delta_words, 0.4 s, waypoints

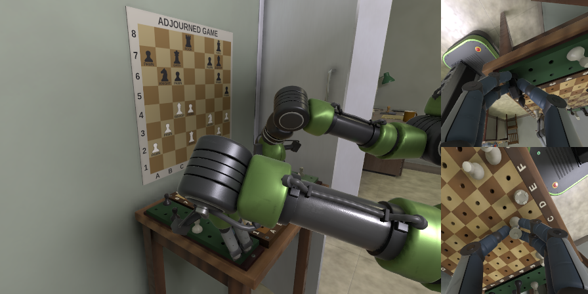R 130 288 582, 3 100 0, 38 -1 -92, 12, tips 0 -15 145, 12 15 146, -12 12 145. L 28 304 393, 28 92 29, -41 -16 90, 8, tips 0 12 145, 12 -13 146, -12 -11 146. Base. Camera 327, 0 28 96, 100 0 0

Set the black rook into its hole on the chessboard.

R up 46 away 20 cw 1 open 10t500495500i500504500m500507501 L left 6 up 28 away 21 tipaway 0 close 8t500493498i500507497m500507497 B500500500
